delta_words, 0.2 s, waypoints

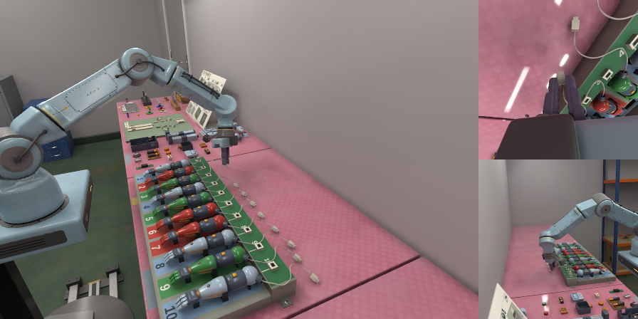R -63 454 929, -1 94 -35, -34 -33 -88, 11. Base. Camera 492, -1 44 90, 100 3 0

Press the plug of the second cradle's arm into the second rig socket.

R left 5 up 8 tipaway 2 ccw 5 tipleft 7 close 11
